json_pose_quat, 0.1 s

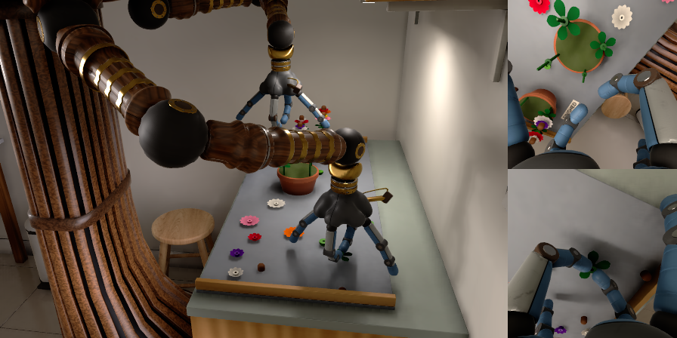R 688 -260 875, 0 0 -100, -43 -90 0, 8, tips 0 -14 162, 128 0 170, 0 13 162, -129 0 170. L 507 172 1056, 0 0 -100, -24 -97 0, 31, tips 0 26 163, 145 0 158, 0 -25 163, -145 0 158. Base. Camera 631 -1174 1511, -15 90 -41, 99 15 -3
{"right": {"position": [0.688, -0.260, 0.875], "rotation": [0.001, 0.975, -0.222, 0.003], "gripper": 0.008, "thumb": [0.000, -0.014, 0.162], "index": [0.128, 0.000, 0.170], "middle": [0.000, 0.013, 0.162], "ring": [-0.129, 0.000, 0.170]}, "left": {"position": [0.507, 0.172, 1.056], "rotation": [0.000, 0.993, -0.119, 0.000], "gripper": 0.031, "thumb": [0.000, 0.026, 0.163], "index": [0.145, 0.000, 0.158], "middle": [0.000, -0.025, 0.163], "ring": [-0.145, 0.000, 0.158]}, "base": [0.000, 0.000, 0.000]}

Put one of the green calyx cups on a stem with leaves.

{"right": {"position": [0.672, -0.229, 0.898], "rotation": [0.001, 0.981, -0.194, 0.002], "gripper": 0.000, "thumb": [0.000, -0.012, 0.161], "index": [0.122, 0.000, 0.174], "middle": [0.000, 0.010, 0.160], "ring": [-0.122, 0.000, 0.174]}, "left": {"position": [0.497, 0.210, 1.058], "rotation": [0.000, 0.999, -0.038, -0.001], "index": [0.146, 0.000, 0.157], "ring": [-0.146, 0.000, 0.157]}}
